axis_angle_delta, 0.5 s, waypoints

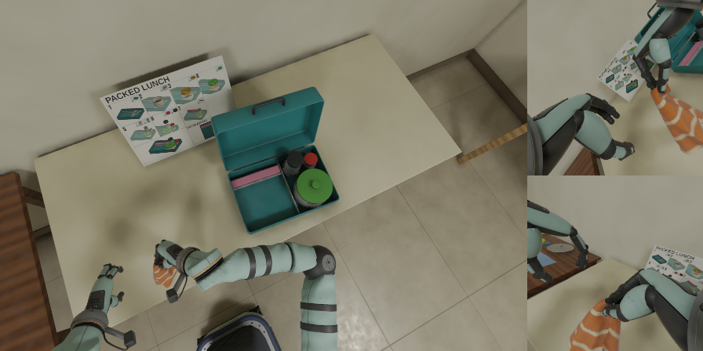R 544 -26 1050, -7 56 -82, 98 17 3, 0, tips 12 31 105, 17 42 105, 2 39 106. L 538 73 1072, 16 -5 -98, -95 25 -17, 44, tips 13 -11 104, 18 -68 105, 3 -67 105. Base. Camera 426 -231 1823, 27 -18 -95, -44 -90 5

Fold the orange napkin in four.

right position: -0.2 -0.4 4.2; rotation: -0.83 -0.47 0.29 16.3; thumb: 0.3 1.6 -0.6; index: -0.1 -1.1 -0.4; middle: 0.1 -0.5 -0.3
left position: -0.4 4.0 -6.8; rotation: -0.90 0.37 0.21 13.9; gripper: 4.4; thumb: 0.0 0.0 0.0; index: 0.0 0.0 0.0; middle: 0.0 0.0 0.0
base: 0.0 0.0 0.0
